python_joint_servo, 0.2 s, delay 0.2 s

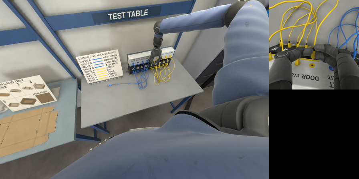R joints 99 49 -120 90 -70 1 39, 802 -469 168, 1 -9 -100, -3 100 -9, 3, tips 0 -15 160, 15 9 161, -15 12 161. Torso joints 898. Base. Head -17 57. Camera 124 -30 849, 51 -15 -84, -29 -96 0
arm.servo_j([1.726, 0.858, -2.099, 1.567, -1.215, 0.021, 0.673])
arm.gripper.move(0.003)
arm.move_thumb(0.000, -0.015, 0.160)
arm.move_index(0.015, 0.009, 0.161)
arm.move_middle(-0.015, 0.012, 0.161)
torso.move(0.898)
base.move(0.000, 0.000, 0.000)
head.move(-0.299, 1.001)

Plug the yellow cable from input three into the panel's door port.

arm.servo_j([1.714, 0.817, -2.093, 1.486, -1.232, 0.064, 0.642])
arm.gripper.move(0.000)
arm.move_thumb(0.000, 0.007, 0.143)
arm.move_index(0.015, -0.008, 0.149)
arm.move_middle(-0.015, -0.008, 0.149)
head.move(-0.297, 1.000)
